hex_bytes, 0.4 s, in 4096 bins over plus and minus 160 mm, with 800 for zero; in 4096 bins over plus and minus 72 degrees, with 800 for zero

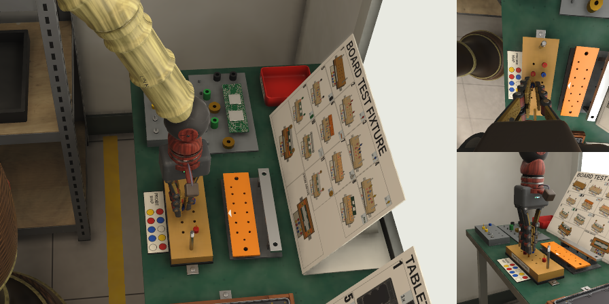R -7 1318 849, -1 100 0, 97 1 23, 9. Camera 1386, 5 80 60, 100 -7 0

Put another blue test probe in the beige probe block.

7FE8068B1800800800FFF
